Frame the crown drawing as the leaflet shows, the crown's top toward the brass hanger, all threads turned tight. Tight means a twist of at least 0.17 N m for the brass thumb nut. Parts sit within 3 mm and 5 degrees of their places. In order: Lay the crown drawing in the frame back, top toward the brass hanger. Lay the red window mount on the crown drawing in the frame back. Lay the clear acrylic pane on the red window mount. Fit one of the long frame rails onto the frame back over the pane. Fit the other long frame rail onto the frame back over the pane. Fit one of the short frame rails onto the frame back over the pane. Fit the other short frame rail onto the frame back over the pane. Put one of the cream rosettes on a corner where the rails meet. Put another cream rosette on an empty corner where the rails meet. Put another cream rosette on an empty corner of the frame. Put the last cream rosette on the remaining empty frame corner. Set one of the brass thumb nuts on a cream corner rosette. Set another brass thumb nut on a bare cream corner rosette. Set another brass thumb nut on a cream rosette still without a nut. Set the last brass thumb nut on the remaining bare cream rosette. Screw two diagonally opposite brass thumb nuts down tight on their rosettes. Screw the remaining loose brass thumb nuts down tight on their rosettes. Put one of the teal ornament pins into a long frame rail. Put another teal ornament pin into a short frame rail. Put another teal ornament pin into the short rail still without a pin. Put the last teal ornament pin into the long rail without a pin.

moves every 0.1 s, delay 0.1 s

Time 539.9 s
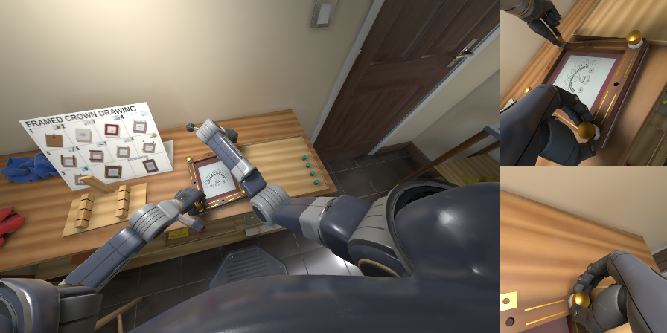C558 R473653375498600500540500592016t515530624i524559625m507564627r490541558l479540553e518614290 L454653301501600500486500401023t516471625i524435626m506432625r490460564l478461558e396607215 E487557

R501500497499533500500r500501498 L500499499500467501500t500498499i499501499e521520515
R501500496499516500500l500501499 L500499499500484501500t501494498i499503499m500503499r500500499l501500499
L501500499500496501500t502489497i499504499m500505499r500500497l501500497
Rt499509498r500502499 Lt502486496i499505498
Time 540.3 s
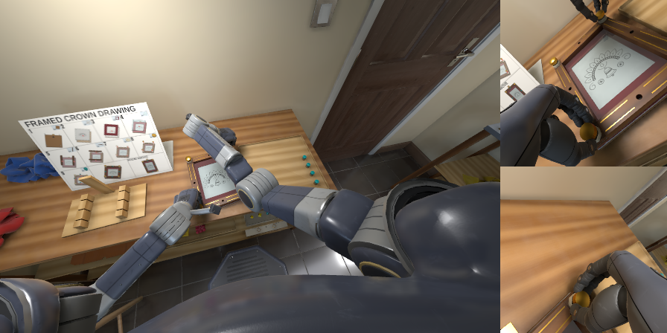C558 R473653374499600501572500570016t516531624i524559625m506564626r490542556l478541551e508603296 L454653301501600500525500403021t514471625i524436625m506433625r490460565l479461559e407617217 E487557

Lt503488497i499505499r500500497
R501500497 L500500499i499505498r500500497l501499497
R502500497 L499500500m500502499e495497504
R503500496499490500500t499504499i499497499m500495498 L498500500500510500500r500500497e482487505
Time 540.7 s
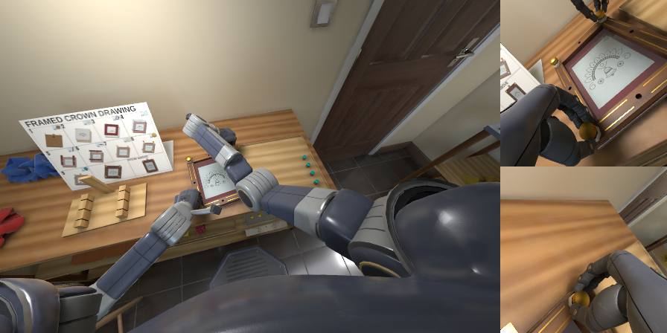C558 R473653374499600501572500570016t516531624i524560625m506564626r490543556l478542551e508602296 L454653301501600501524500403018t514469624i524436625m506436624r490460562l479461556e407617217 E487557

R502500496499471499500t500501500i500501500m500500501 L499500500500529501500t503488497r500500497l500500498
R502500497499457499500t500499500i500501500m500502500 L500500500500543501500
R502500497500453500500t499497500i500502500m500503500 L500500499500547500500
R502501498500453500500t499496499i500502499m500504499 L500500499500547500500t499489497i499507499r500499498l500499498
